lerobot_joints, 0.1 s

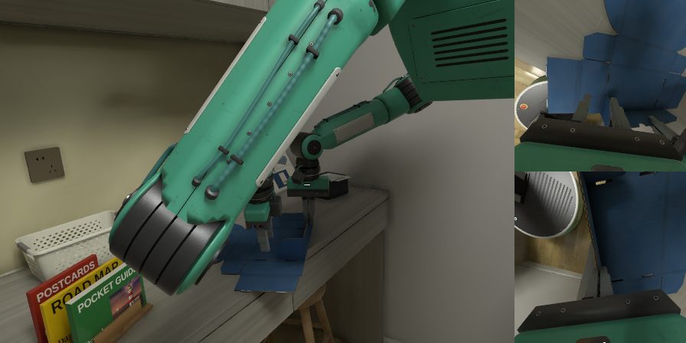R joints 58 22 -95 90 59 -73 -55, 510 -45 57, 0 1 -100, 79 62 1, 3. L joints 18 39 -50 112 38 -76 90, 458 154 79, 18 -23 -96, 59 -76 29, 37. Torso joints 781. Base. Camera -140 622 412, 78 -59 -22, -62 -78 -8
{"right_j1.pos": 57.8, "right_j2.pos": 21.9, "right_j3.pos": -94.9, "right_j4.pos": 89.6, "right_j5.pos": 59.0, "right_j6.pos": -73.5, "right_j7.pos": -54.6, "right_grip.pos": 2, "left_j1.pos": 18.3, "left_j2.pos": 38.7, "left_j3.pos": -50.4, "left_j4.pos": 112.3, "left_j5.pos": 38.2, "left_j6.pos": -75.5, "left_j7.pos": 90.5, "left_grip.pos": 33, "t1.pos": 780.9, "forward.pos": 0.0, "left.pos": 0.0, "turn_left.pos": 0.0}

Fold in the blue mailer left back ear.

{"right_j1.pos": 59.8, "right_j2.pos": 20.8, "right_j3.pos": -93.9, "right_j4.pos": 89.2, "right_j5.pos": 63.0, "right_j6.pos": -78.0, "right_j7.pos": -55.4, "right_grip.pos": 0, "left_j1.pos": 15.3, "left_j2.pos": 45.0, "left_j3.pos": -45.3, "left_j4.pos": 111.1, "left_j5.pos": 46.3, "left_j6.pos": -64.3, "left_j7.pos": 83.7, "left_grip.pos": 38, "t1.pos": 781.1, "forward.pos": 0.0, "left.pos": 0.0, "turn_left.pos": 0.0}
